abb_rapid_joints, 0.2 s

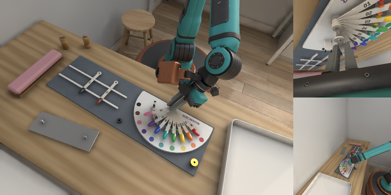R joints -9 -7 125 -41 56 90, 599 -33 80, 30 -50 -82, 86 51 0, 11. Camera 959 -97 653, -55 -5 -84, -20 98 7
MoveAbsJ [-9.4,-7.4,124.7,-40.7,55.7,90.5], vmax, fine, tool0;
g_MoveTo 11.2;

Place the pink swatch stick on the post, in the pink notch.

MoveAbsJ [-9.3,-7.3,124.9,-40.8,55.4,90.5], vmax, fine, tool0;
g_MoveTo 7.1;
